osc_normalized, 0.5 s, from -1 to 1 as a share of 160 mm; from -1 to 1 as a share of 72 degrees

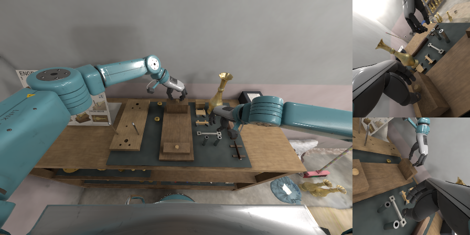R 416 -175 152, -1 0 -100, 91 41 0, 25, tips 15 27 125, 24 67 126, 6 67 125. L 596 -2 148, 17 -1 -98, -4 100 -1, 32, tips 15 -24 124, 24 -71 125, 6 -71 125. Base. Head 0 52. Camera 129 0 580, 61 0 -79, 0 -100 0

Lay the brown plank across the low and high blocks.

[0.012, 0.039, -0.004, 0.004, -0.007, 0.004, -0.24, -0.001, -0.077, 0.000, 0.000, 0.075, 0.000, 0.000, 0.076, 0.000, -0.083, 0.325, 0.351, 0.039, 0.072, 0.407, -0.24, 0.000, 0.050, 0.000, 0.000, -0.050, 0.000, 0.000, -0.048, 0.000, 0.000, 0.000, 0.000, 0.000, 0.000]
